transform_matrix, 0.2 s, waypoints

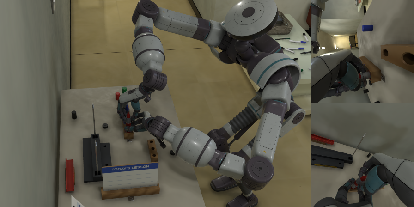R 759 0 123, 0 2 -100, 74 -67 -2, 16, tips 20 40 153, 34 78 154, 8 74 153. L 760 4 71, 65 -55 -53, 64 77 0, 16, tips 21 -40 153, 34 -78 154, 9 -75 154. Base. Camera 1306 1384 1384, -35 -70 -62, -91 41 4
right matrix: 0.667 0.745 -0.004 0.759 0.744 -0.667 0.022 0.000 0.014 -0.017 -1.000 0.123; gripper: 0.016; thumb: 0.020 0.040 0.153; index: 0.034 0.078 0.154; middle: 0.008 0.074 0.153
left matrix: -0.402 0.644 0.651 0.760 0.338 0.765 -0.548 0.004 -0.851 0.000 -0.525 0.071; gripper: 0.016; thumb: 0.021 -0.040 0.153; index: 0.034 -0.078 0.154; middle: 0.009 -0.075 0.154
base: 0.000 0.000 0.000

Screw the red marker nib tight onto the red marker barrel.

right matrix: 0.892 0.453 -0.002 0.759 0.453 -0.892 0.006 0.001 0.001 -0.006 -1.000 0.122; thumb: 0.021 0.039 0.153; index: 0.035 0.078 0.154; middle: 0.008 0.075 0.153
left matrix: -0.401 0.644 0.652 0.760 0.338 0.765 -0.548 0.005 -0.851 0.001 -0.525 0.071; gripper: 0.001; thumb: 0.023 -0.054 0.149; index: 0.033 -0.069 0.152; middle: 0.009 -0.069 0.152
